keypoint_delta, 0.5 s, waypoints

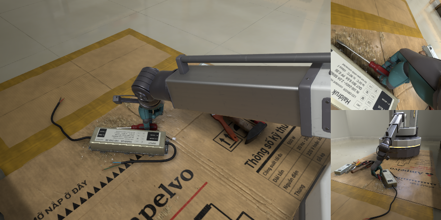R -61 628 597, 0 97 -22, -1 22 97, 18, tips 15 32 122, 24 65 123, 6 65 123, -8 29 71, -17 30 62. Camera 655, 0 68 73, 100 0 0

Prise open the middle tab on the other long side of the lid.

R500466504499503513500497485t503521492i499488497m499490496r500499494l500501496
